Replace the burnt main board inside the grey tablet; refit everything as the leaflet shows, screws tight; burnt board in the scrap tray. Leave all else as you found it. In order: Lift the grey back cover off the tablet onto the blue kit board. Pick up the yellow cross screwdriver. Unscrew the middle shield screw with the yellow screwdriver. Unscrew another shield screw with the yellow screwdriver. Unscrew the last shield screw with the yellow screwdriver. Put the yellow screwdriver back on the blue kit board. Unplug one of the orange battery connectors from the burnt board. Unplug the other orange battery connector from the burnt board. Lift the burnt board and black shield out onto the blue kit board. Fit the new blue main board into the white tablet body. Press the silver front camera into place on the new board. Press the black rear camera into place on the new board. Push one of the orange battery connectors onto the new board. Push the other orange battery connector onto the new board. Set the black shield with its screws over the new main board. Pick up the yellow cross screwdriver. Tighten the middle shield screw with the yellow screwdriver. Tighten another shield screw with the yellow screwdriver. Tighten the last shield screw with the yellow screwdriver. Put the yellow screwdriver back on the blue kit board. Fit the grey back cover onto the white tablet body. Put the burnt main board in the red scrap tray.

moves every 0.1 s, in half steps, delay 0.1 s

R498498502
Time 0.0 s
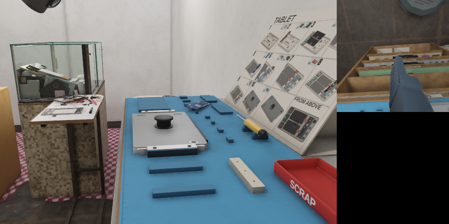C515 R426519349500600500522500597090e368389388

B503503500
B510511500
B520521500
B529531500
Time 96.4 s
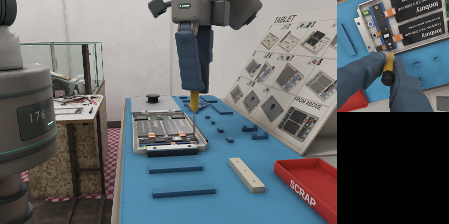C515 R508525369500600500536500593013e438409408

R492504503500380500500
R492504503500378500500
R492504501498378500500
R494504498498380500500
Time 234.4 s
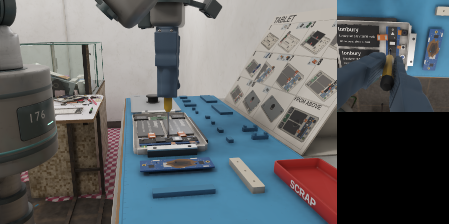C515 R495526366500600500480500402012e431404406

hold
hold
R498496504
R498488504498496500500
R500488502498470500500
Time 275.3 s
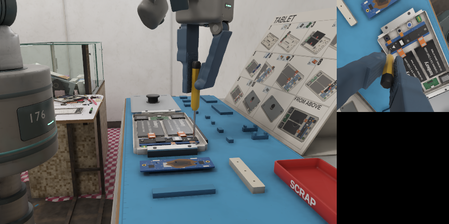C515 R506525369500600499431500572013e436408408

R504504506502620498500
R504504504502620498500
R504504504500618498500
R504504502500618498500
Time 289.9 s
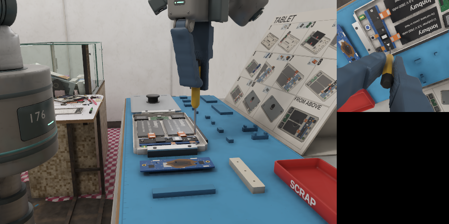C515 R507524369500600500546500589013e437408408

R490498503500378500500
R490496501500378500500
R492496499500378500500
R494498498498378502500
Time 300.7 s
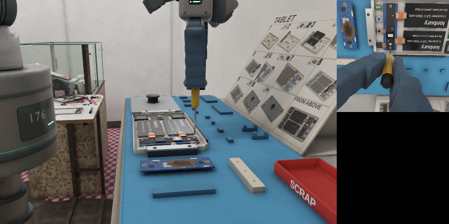C515 R507524369500600500503500600013e436407408

R492498499500378500500
R492498499500378500500
R494498496498378500500
R494502496498386502500
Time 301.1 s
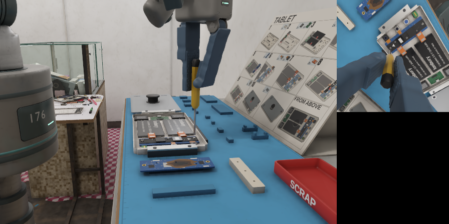C515 R506524369500600500424500565013e436407408

R496508498498426502500
R498512500500472500500
hold
R498506504500500500500
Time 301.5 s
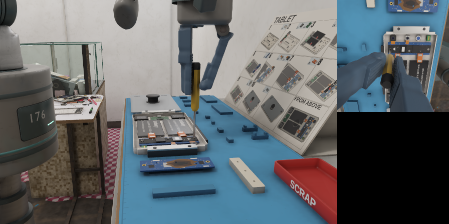C515 R505525368500600500401500515013e436407407

hold
hold
R498506504500534500500
R500506506500568500500
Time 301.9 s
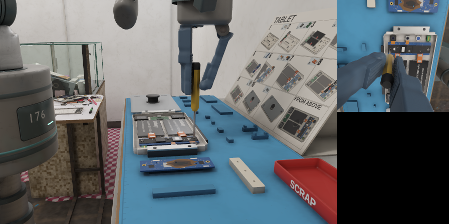C515 R505525368500600499401500515013e436408407

R500506506500582500500
R500506506502582498500
R500506506502582498500
R502506506500584498500
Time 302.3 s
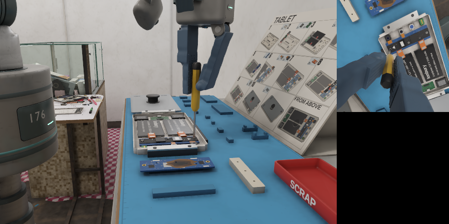C515 R506525369499600499422500562013e437408408

R502506506500584498500
R502506506500582498500
R502506504502582498500
R504506504502584498500
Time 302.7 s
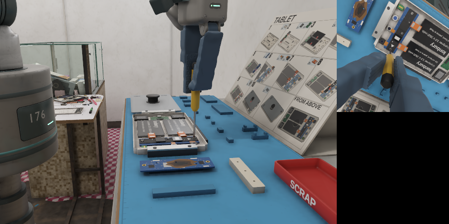C515 R506525369499600499470501596013e437408408

R504506502502584498500
R502506502500582498500
R502506502500582496500
R502506500500584496500
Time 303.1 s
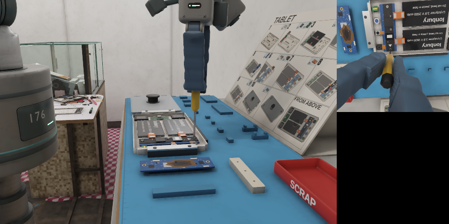C515 R507525369499600500529501596013e438409408

R502506500500584498500
R502506500500580498500
R502506500500560498500
R500506500500540498500
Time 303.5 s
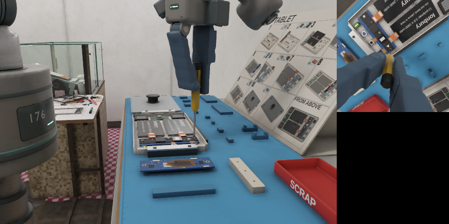C515 R508525369499600500577501563012e438409407

R500506500500530498500
R500506502500528498500
R500506502500528498500
R500504500500532498500
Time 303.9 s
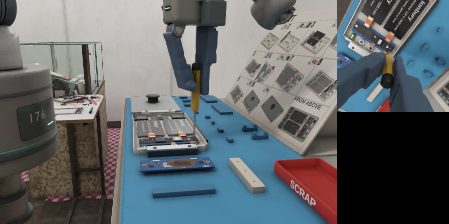C515 R508526368499600500591501542013e438410407

R500504500500550498500
R500504498500570498500
R498504498500582498500
R498504498498580498500
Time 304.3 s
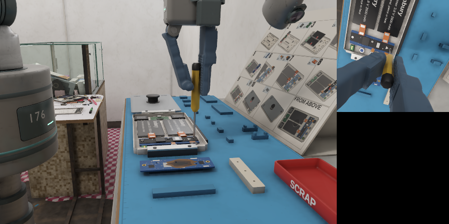C515 R508526368499600500600501509013e438410407

R498504500498562498500
R498504500498542498500
R498504500500530498500
R498504500500528498500
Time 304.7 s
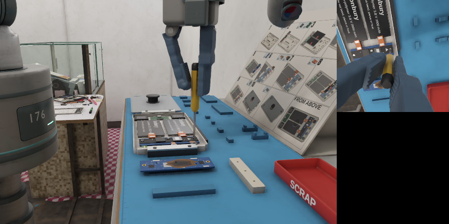C515 R508526367499600500594500465013e438410407

R498504500500530498500
R498498502500502500500
hold
hold
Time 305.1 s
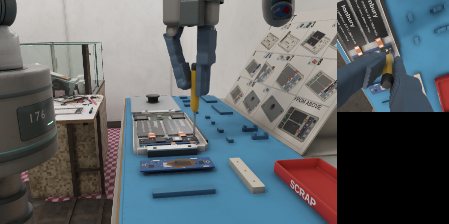C515 R508526367500600500588500453013e438410406

hold
hold
R498496502
R500484504500494500500
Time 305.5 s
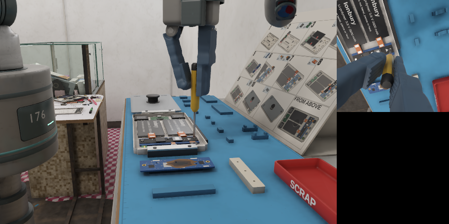C515 R508526367500600500590500456013e438410406

R502474506500482500500
R509476509500458500500
R513488513500434500500
R517496517500422500500
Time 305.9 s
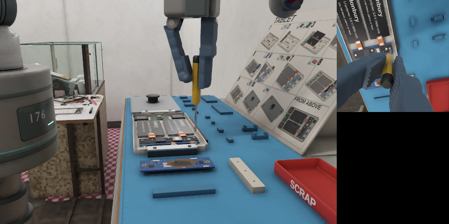C515 R509522367500600500595501470013e437409407

R517496517500418498500
R517494517500416498500
R517494517500416500500
R517496517500416500500
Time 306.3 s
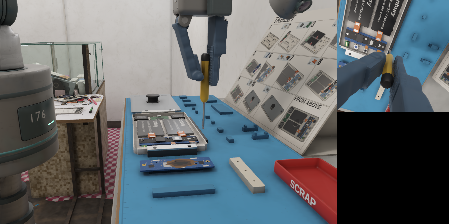C515 R513522370500600500596500529013e439410409

R517496517500416500500
R517494517502416500500
R517494517502416500500
R517496517500416500500
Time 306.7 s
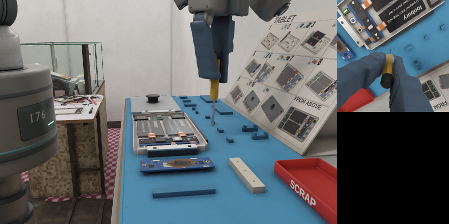C515 R517521374500600500561500579013e441411410

R517496517500416500500
R517494517500416500500
R517494517500416500500
R515494517500416500500
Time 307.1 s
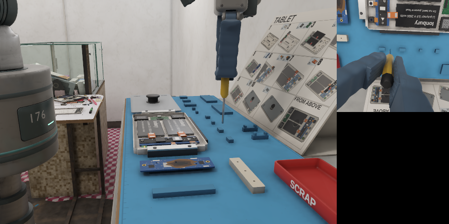C515 R521521377500600500504500600013e443413411

R517494517500416500500
R517496517500416500500
R517496517500416500500
R517496517500416500500
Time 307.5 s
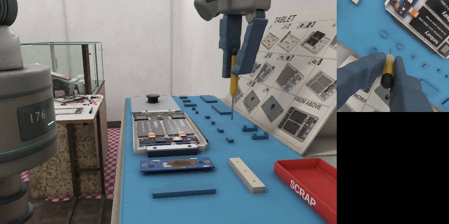C515 R525520380500600500445500584013e445414413

R517494517500416500500
R515496517500416500500
R515498515498416500500
R513502511498420500500
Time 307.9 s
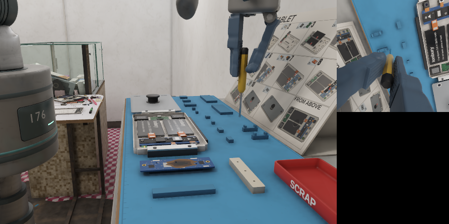C515 R529520383500600500407500537013e448416414

R513504509500428500500
R515514509500454500500
R517522511500482500500
R511518509
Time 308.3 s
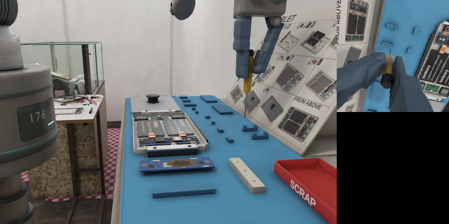C515 R533522385500600500401500488013e450419415

R502504504500500498500
hold
hold
hold
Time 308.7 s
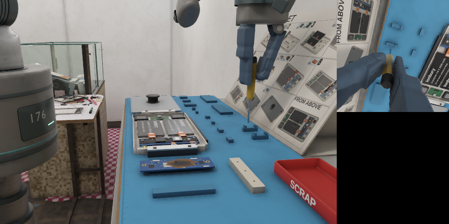C515 R534524386500600500401500486013e451420415

hold
R498510498
R500520496500500502507
R500518498
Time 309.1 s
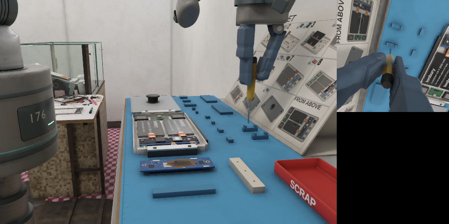C515 R534525385500600500401500487013e452421415

R498508500
R496502502
R498506502
R498508502
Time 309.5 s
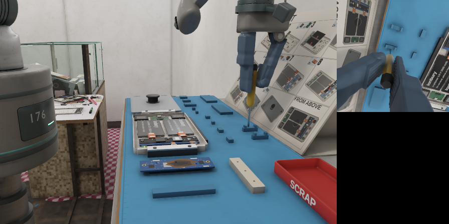C515 R534528385500600500401500487013e453423414

R498510502
R498506500
R498502500
hold
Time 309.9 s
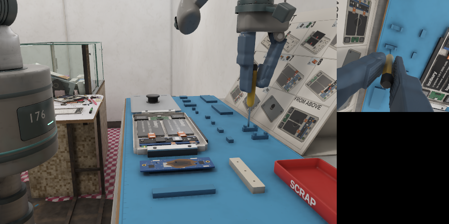C515 R534528385500600500401500487013e453423414

hold
R499504488486500497500
R500506474474500496500
R501510460459500495505
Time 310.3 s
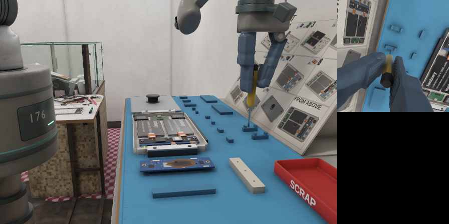C515 R535528384500600497401500487013e453423414

R504514450449500492500
R506518445443498492500
R504520448441498493500
R506522451443500492500
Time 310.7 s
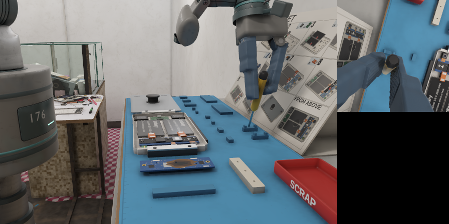C515 R536530374504594467401500487014e453421419

R505520459453500494500
R502516480490500501500
R496512502529500508500
R492514523553502512500
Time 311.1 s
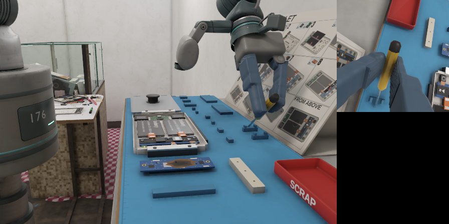C515 R537535367506582443401498487013e457426422

R491522537557502512500
R493526543555502512500
R495522541551502512500
R495514533541500509500
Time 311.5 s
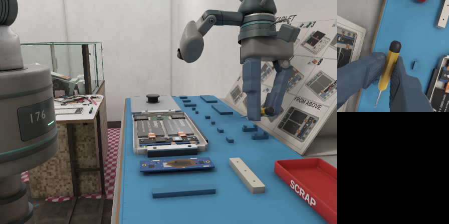C515 R536540373498597477401495487013e458430414

R496510522529500506500
R495508514516500503500
R496514506
R498516502
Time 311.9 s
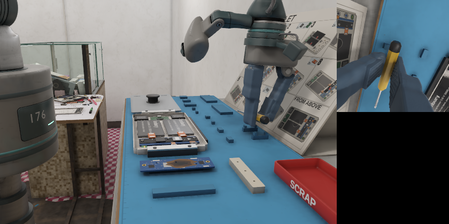C515 R535543377492600498401492486013e459436409

R498518500
R498514500
R498510500500500500510
R496502502500500500507
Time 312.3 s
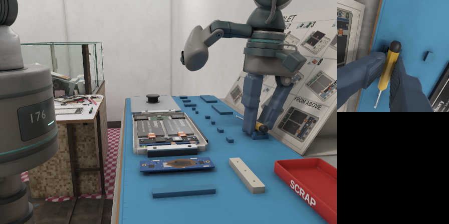C515 R535547377493600499401492486013e460439409

hold
hold
hold
hold
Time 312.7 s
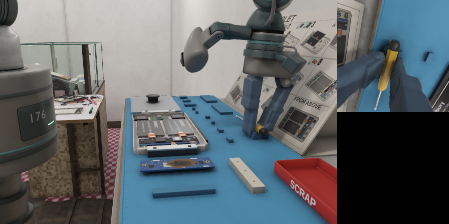C515 R535547377493600499401493486020e460439409

hold
hold
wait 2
R496474502
R493452509500506498510
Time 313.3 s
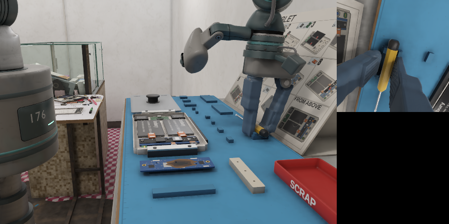C515 R535547377492600499401492486020e460439409

R483442533499532492500
R467450563499558488516
R450462584499568490500
R439474593500566494507
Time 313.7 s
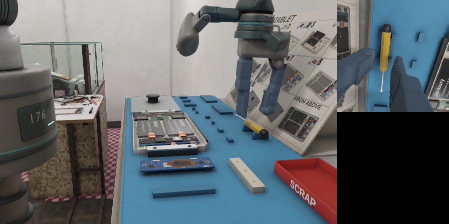C515 R532538384497600500400497508036e455426413

R431488594500560498500
R427496592500556500506
R425498590502554502500
R425498590502554502507
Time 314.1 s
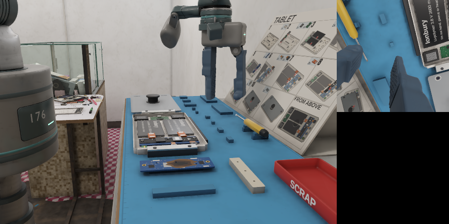C515 R518535403501600499414501551049e446410423

R423498592502554502500
R423498592502554502500
R425496592502552500500
R427498590502552500500
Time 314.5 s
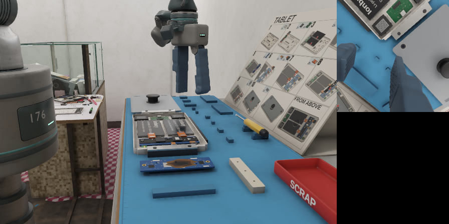C515 R503535422500600499440501580056e438401433

R427498588502552500500
R432498582502550502503
R447498564502538502500
R463498543502526500500
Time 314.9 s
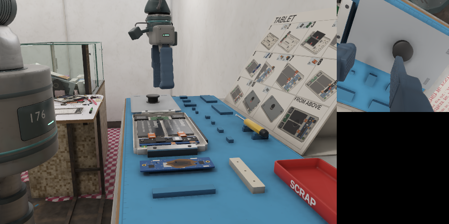C515 R488535441500600499474501597056e430394442

R480498522502514500500
hold
hold
hold
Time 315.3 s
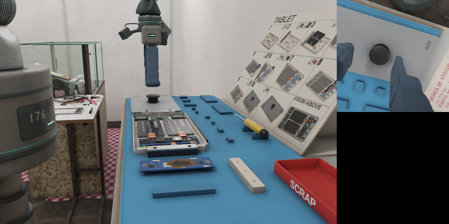C515 R483535447500600499487501599059e427393445

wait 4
R498498498
hold
R498498498
hold
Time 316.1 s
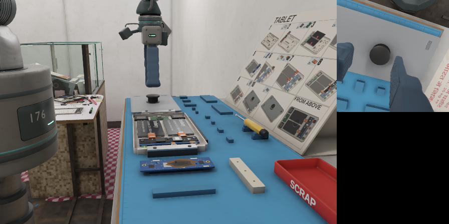C515 R483535446500600500486500599059e427393445

hold
R500518498500500500497
R500538498500498500489
R500546496
R500540496
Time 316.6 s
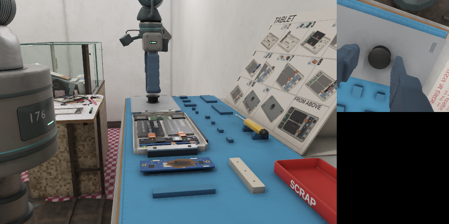C515 R483540446499600500486500599048e431395445

R498524494
R500508494
hold
hold
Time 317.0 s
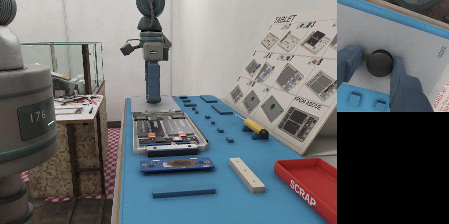C515 R484545445500600500485500599048e435398444

R498496498500500500460
R498496498500500500460
R498498500500500500460
R498498500500500500463
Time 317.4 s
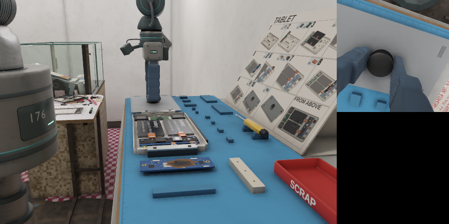C515 R484545445500600500485500599036e435398444

hold
hold
R498482494
R501464482
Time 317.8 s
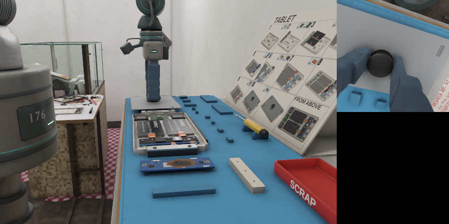C515 R484544445499600501485499599035e435398444

R506466449
R511482417
R518494394
R517498388500502500500
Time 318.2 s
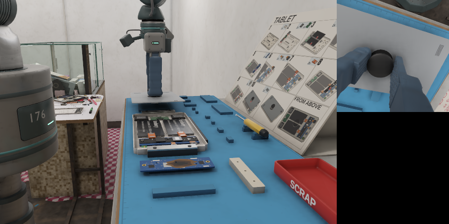C515 R486539433500600501485499599035e432396439

R517498388
R517498388
R517498388
R516500392
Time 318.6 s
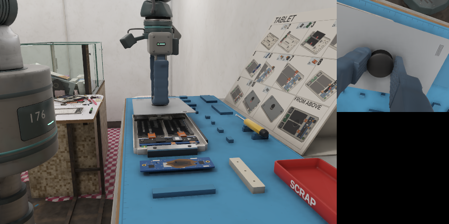C515 R490539409500600501486499599035e433399427

R513504409498500500500
R510508429
R508512449
R505512461498500500500
